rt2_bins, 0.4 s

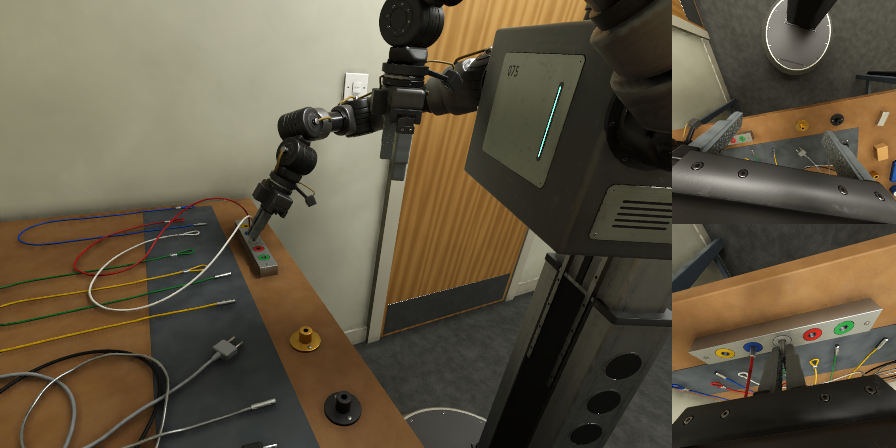R 583 -235 849, 46 21 -86, -41 91 1, 7. L 315 -33 1100, 0 0 -100, 0 100 0, 110. Base. Camera 440 576 1268, -6 -90 -43, -100 3 8

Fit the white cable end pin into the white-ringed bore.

0 128 128 122 128 128 128 255 128 128 128 128 128 128 0 128 128 128
